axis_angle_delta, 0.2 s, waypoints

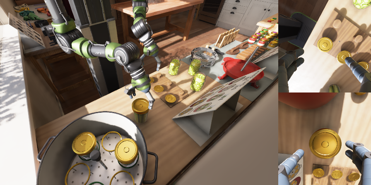R 480 -90 164, 0 0 -100, -98 -18 0, 95, tips 0 -57 145, 12 55 147, -12 55 147. L 282 142 147, -1 0 -100, 92 40 -1, 94, tips 0 56 145, 12 -55 146, -12 -55 146. Base. Camera 787 -332 641, -54 41 -73, 62 79 -2

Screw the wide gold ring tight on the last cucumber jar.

right position: 0.0 0.0 0.0; gripper: 9.6; thumb: 0.0 0.0 0.0; index: 0.0 0.0 0.0; middle: 0.0 0.0 0.0
left position: 0.0 0.0 -5.8; rotation: -0.07 -0.47 0.88 1.1; gripper: 9.4; thumb: 0.0 0.1 0.0; index: 0.0 0.0 0.0; middle: 0.0 0.0 0.0
base: 0.0 0.0 0.0
